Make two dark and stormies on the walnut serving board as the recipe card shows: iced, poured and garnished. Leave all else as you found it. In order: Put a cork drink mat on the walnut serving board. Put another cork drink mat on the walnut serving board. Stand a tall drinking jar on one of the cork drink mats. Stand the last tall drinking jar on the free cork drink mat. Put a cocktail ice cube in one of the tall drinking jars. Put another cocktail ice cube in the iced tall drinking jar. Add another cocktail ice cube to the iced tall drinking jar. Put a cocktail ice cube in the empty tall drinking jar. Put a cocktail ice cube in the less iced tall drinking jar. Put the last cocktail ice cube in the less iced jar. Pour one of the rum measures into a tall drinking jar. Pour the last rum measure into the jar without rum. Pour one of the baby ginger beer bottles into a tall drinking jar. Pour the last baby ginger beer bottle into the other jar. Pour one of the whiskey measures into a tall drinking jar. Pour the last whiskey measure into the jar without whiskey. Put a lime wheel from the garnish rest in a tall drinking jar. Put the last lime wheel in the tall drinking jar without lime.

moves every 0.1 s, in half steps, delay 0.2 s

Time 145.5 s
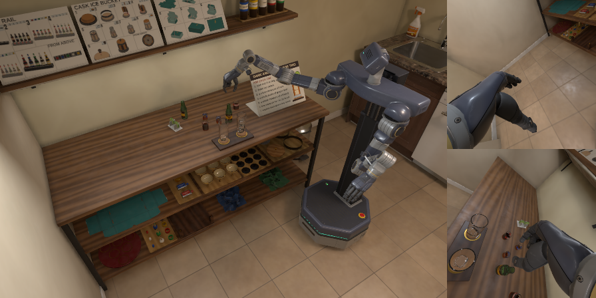C541 R502751672496600506402497478022t515521624i516573625m506543575r490540566l479539559e591742695 L659813514498600503589501547096t515512623i521394624m504394625r487393622l472396602e689822567

hold
hold
hold
Re491514484
Re484522472
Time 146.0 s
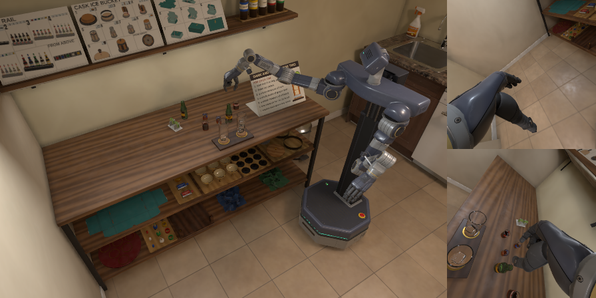C541 R502751674496600507402497478022t515521624i516573625m506543575r490540566l479539559e592743697 L659813514498600503589501547096t515512623i521394624m504394625r487393622l472396602e689822567

Re484522470
Re488520473
hold
hold
hold
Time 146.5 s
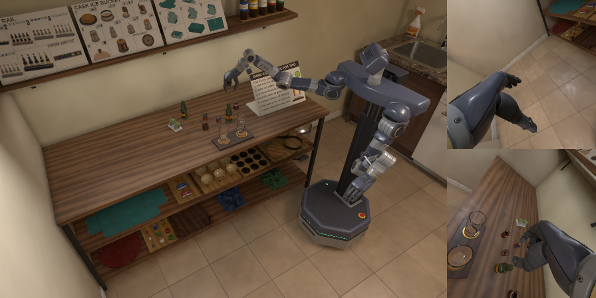C541 R502751674496600507402497478022t515521624i516573625m506543575r490540566l479539559e589748691 L659813514498600503589501547096t515512623i521394624m504394625r487393622l472396602e689822567

B498499501
B491497502
B482494503
B473490505
R510494508 B465487506
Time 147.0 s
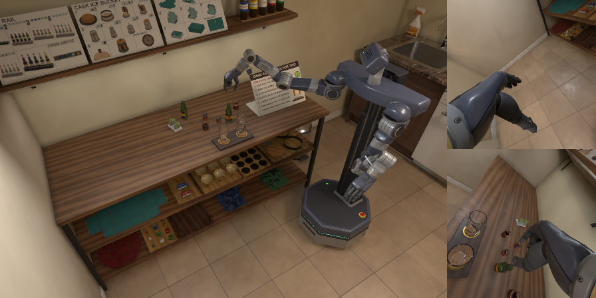C541 R503751675496600507402498478022t515521624i516573625m506543575r490540566l479539559e590748692 L661813515498600504588500547096t515512623i521394624m504394625r487393622l472396602e690822568

B457485508
B451483509
B446481510
B442479510
B438477511
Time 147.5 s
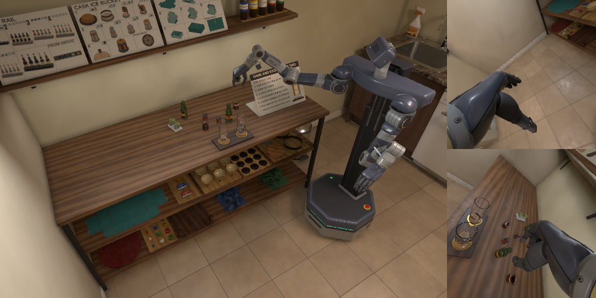C541 R518751688496600507403498475022t515521624i516573625m506543575r490540566l479539559e602748706 L680813533498600503587501549096t515512623i521394624m504394625r487393622l472396602e706822584

B436476512
B436477512
B436477512
B438478512
B441479511
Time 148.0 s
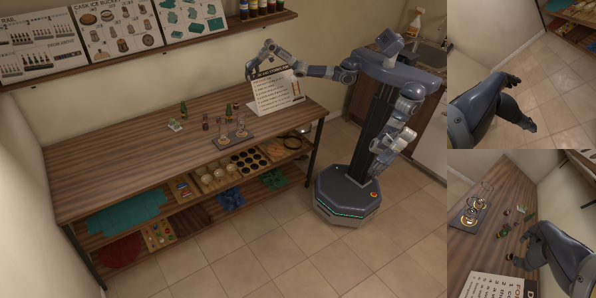C541 R539751709495600507404497471022t515521624i516573625m506543575r490540566l479539559e622748729 L707813560497600503585501553096t515512623i521394624m504394625r487393622l472396602e731822612

B446480510
B451482509
B457485508
B464488506
B473490505
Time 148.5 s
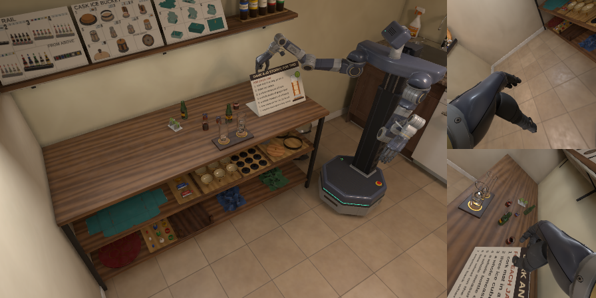C541 R556751727495600506406497467022t515521624i516573625m506543575r490540566l479539559e639748751 L730813585497600503583501556096t515512623i521394624m504394625r487393622l472396602e752822639

B481493503
B490496502
hold
hold
hold
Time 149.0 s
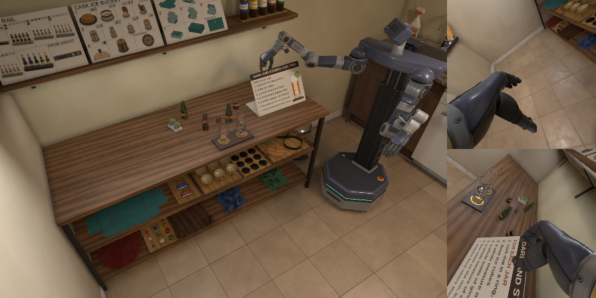C541 R563751734495600506406497466022t515521624i516573625m506543575r490540566l479539559e646748760 L739813594497600503582501558096t515512623i521394624m504394625r487393622l472396602e761822650

hold
hold
hold
hold
hold
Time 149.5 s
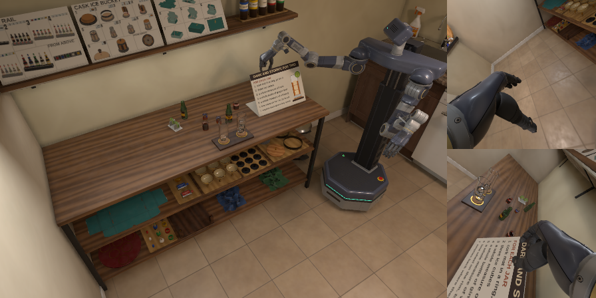C541 R562751733495600506406497466022t515521624i516573625m506543575r490540566l479539559e646748761 L738813594497600503582501558096t515512623i521394624m504394625r487393622l472396602e761822650

hold
hold
R506496520
R509496541502498500500
R514498567
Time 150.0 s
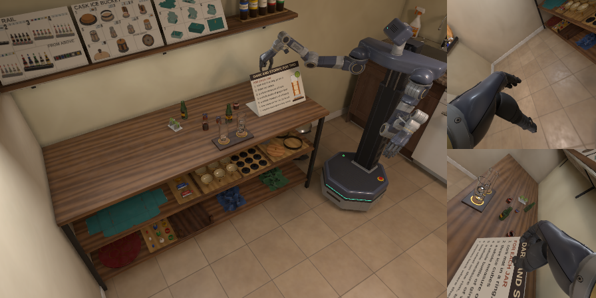C541 R562751733495600507406498466022t515521624i516573625m506543575r490540566l479539559e646748761 L738813594497600503582501558096t515512623i521394624m504394625r487393622l472396602e761822650

R516500585502498500500
R515508598
R517516598500498500500
R520528596
R521534593498498500500
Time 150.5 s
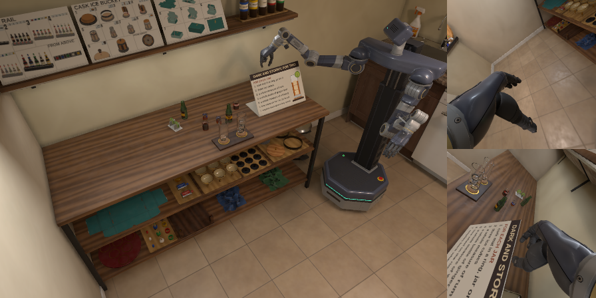C541 R565752755494600508407498465022t515521624i516573625m506543575r490540566l479539559e649750771 L738813594497600503582501558096t515512623i521394624m504394625r487393622l472396602e761822650

R521542591496498499500
R522548587496498499500
R523554583496498499500
R524558579496498499500e531532537
R526562577496500499500
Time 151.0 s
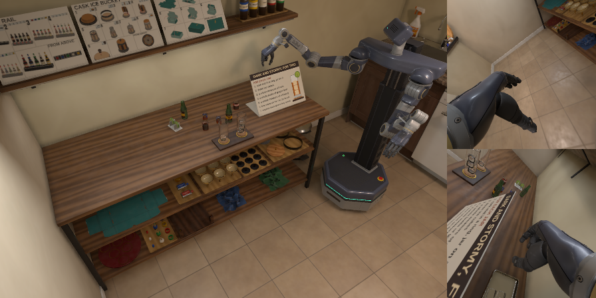C541 R570764780495600505407497463022t515521624i516573625m506543575r490540566l479539559e656759783 L738813594497600503582501558096t515512623i521394624m504394625r487393622l472396602e761822650

R526566575496500499500
R525568571
R524570567496500501500
R525572565
R525576563498498500500
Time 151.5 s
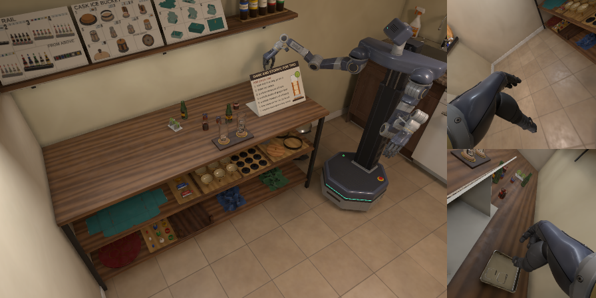C541 R576782800496600501407496462022t515521624i516573625m506543575r490540566l479539559e664769791 L738813594497600503582501558096t515512623i521394624m504394625r487393622l472396602e761822650

R524578557498498500500
R520578547
R513566534
R508552518500500500500
R507528508
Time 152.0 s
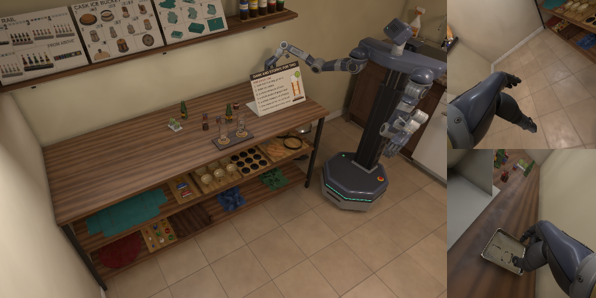C541 R582804815496600499408496461022t515521624i516573625m506543575r490540566l479539559e670777794 L738813594497600503582501558096t515512623i521394624m504394625r487393622l472396602e761822650

hold
hold
hold
R500510498500498500500
R498524498
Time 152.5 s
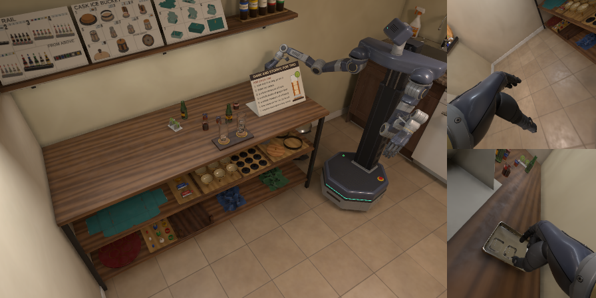C541 R582809817496600499408496462022t515521624i516573625m506543575r490540566l479539559e671779794 L738813594497600503582501558096t515512623i521394624m504394625r487393622l472396602e761822650

R498536498
R498538498
R500530498
R502520498
R502510498
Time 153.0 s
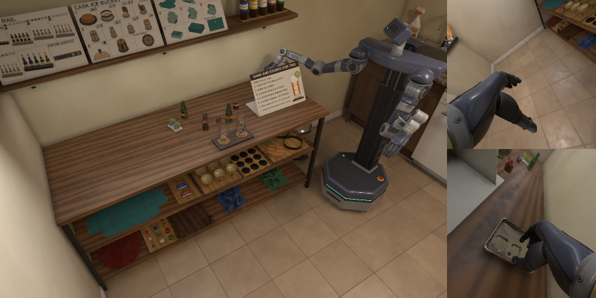C541 R581817817496600498408496461022t515521624i516573625m506543575r490540566l479539559e671781792 L738813594497600503582501558096t515512623i521394624m504394625r487393622l472396602e761822650

hold
R502500498t500504500i500497500
Rt500505500i499496500
hold
Rt500505500i500496500
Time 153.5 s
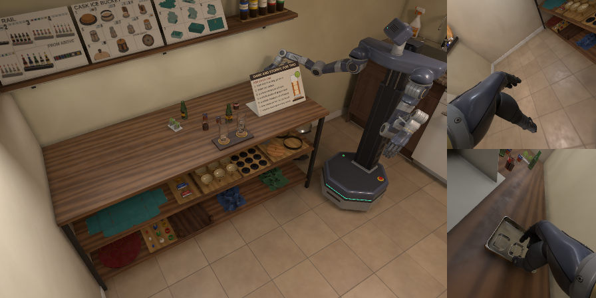C541 R581819817496600499408496461021t515522624i516572625m506543575r490540566l479539559e671781792 L738813594497600503582501558096t515512623i521394624m504394625r487393622l472396602e761822650

Rt500504500i500495500
Rt500503499i500496499m500500499
Rt501507498i501492498m500500497r500501498l500500498
Rt501511497i502489497r500500497
Rm500500497l501500497
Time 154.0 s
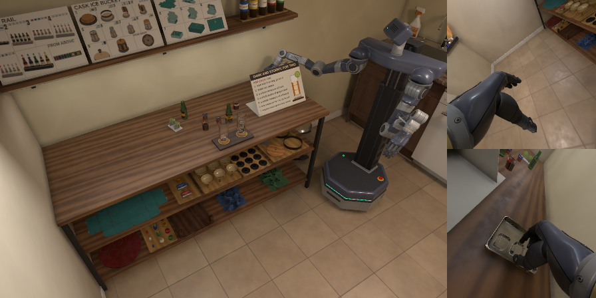C541 R581820816496600499408496461016t515525625i515569625m506543574r490540566l479539559e671782792 L738813594497600503582501558096t515512623i521394624m504394625r487393622l472396602e761822650

Rt501512498m500500497r500500497
Rm500500497r500500497l501501498
Rm500500497l500500498
Rt501511497m500500497r500500497l500500498
R502494500m500500497l500500498
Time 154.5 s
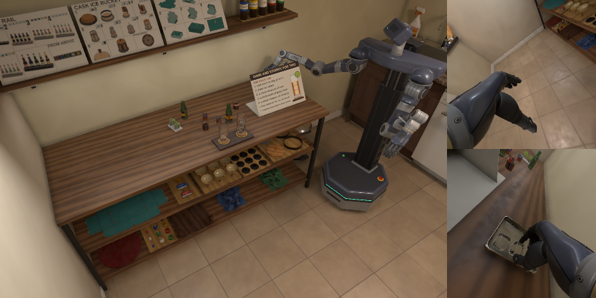C541 R581820817496600498408496461014t515526625i516569625m506543569r490540561l479540555e671782792 L738813594497600503582501558096t515512623i521394624m504394625r487393622l472396602e761822650

R502476500
R502454498m500500497r500501498l500501498
R502432498500504500500e501478513
R503416495500510500500
R501402484500518500500m500501499r500501498l500501499
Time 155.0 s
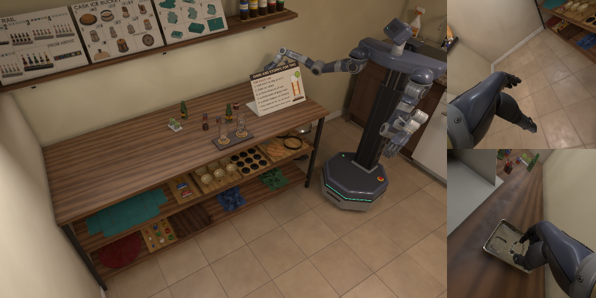C541 R581813816496600499408496461014t515526624i516569625m506543565r490540558l479540553e670780792 L738813594497600503582501558096t515512623i521394624m504394625r487393622l472396602e761822650

R500398471498524500500
R498400461498526500500
R498402452500526500500m500501499r499502499l500501499
R495406446500522500500
R494408441500520500500
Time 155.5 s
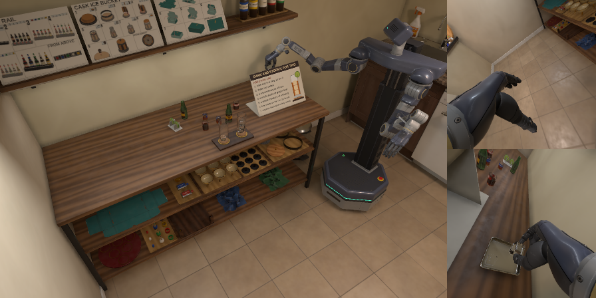C541 R580787810496600499402495480015t515527624i516569625m506544563r490541556l478541551e670776794 L738813594497600503582501558096t515512623i521394624m504394625r487393622l472396602e761822650

R491410439500518500500e474456490
R487412436500516500500
R485414435500514500500
R480418434500510500500
R471424434500508500500
